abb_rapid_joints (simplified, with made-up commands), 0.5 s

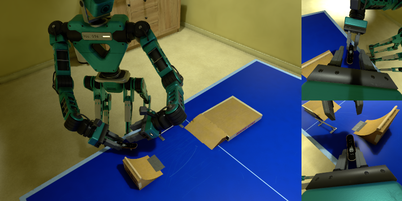R joints 51 -13 -36 46 -112 66 -64, 536 185 806, 0 82 -58, 100 0 -1, 26. L joints 49 34 -17 62 -87 102 -78, 540 251 888, 0 -82 -57, -100 0 0, 48. Torso joints 122. Camera 1070 435 1540, -74 -14 -66, -14 99 -5
T_ROB_R: MoveAbsJ [51.4,-12.9,-35.9,45.7,-112.0,65.8,-63.9], v10, fine, tool0;
T_ROB_R: g_MoveTo 25.5;
T_ROB_L: MoveAbsJ [49.3,34.3,-16.8,61.6,-86.6,102.4,-78.2], v10, fine, tool0;
T_ROB_L: g_MoveTo 48.5;
Set_torso [121.6];

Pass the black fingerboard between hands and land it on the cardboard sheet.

T_ROB_R: MoveAbsJ [53.7,-11.8,-34.4,51.7,-113.3,70.6,-57.8], v100, fine, tool0;
T_ROB_R: g_MoveTo 23.0;
